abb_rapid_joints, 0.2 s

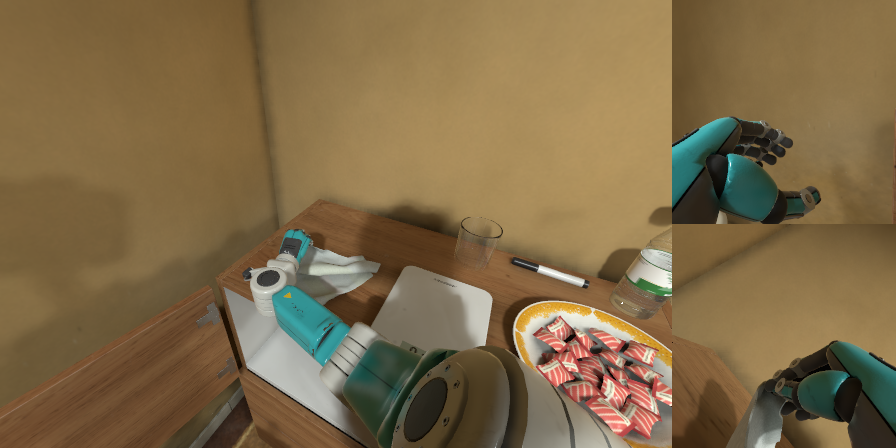R joints 32 28 0 60 -67 -59 92, 402 -464 857, 24 -77 -59, 17 -57 81, 0, tips 8 36 81, 13 33 83, 3 37 86, -8 29 80, -17 30 72. L joints -19 19 5 106 65 3 5, 339 210 792, 76 -44 -47, -64 -63 -44, 35, tips 10 -9 82, 14 -53 83, 2 -54 83, -8 -54 80, -18 -55 72. Torso joints 313. Head -60 33. Camera 90 -78 1223, 42 -73 -55, -87 -50 0
T_ROB_R: MoveAbsJ [31.8,28.3,-0.1,59.9,-66.5,-59.5,92.4], vmax, fine, tool0;
T_ROB_R: g_MoveTo 0.0;
T_ROB_R: Set_thumb [8.5,35.6,80.6];
T_ROB_R: Set_index [13.0,33.4,82.6];
T_ROB_R: Set_middle [2.8,37.1,85.5];
T_ROB_R: Set_ring [-8.3,28.7,80.5];
T_ROB_R: Set_little [-17.3,30.0,72.3];
T_ROB_L: MoveAbsJ [-18.8,18.9,4.8,105.8,65.3,3.0,4.8], vmax, fine, tool0;
T_ROB_L: g_MoveTo 34.7;
T_ROB_L: Set_thumb [9.6,-8.9,81.9];
T_ROB_L: Set_index [14.0,-53.3,82.6];
T_ROB_L: Set_middle [2.4,-53.7,82.8];
T_ROB_L: Set_ring [-8.3,-53.7,80.3];
T_ROB_L: Set_little [-18.3,-55.0,72.3];
Set_torso [312.8];
Set_head [-60.0,33.0];

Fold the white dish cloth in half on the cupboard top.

T_ROB_R: Set_thumb [12.6,51.0,72.8];
T_ROB_R: Set_index [12.8,23.4,78.3];
T_ROB_R: Set_middle [3.2,26.0,80.0];
T_ROB_R: Set_little [-17.7,30.7,72.3];
T_ROB_L: g_MoveTo 34.6;
T_ROB_L: Set_thumb [9.7,-8.8,81.9];
T_ROB_L: Set_index [13.9,-52.9,82.6];
T_ROB_L: Set_middle [2.4,-53.1,82.8];
T_ROB_L: Set_ring [-8.2,-53.3,80.3];
T_ROB_L: Set_little [-18.3,-54.8,72.3];
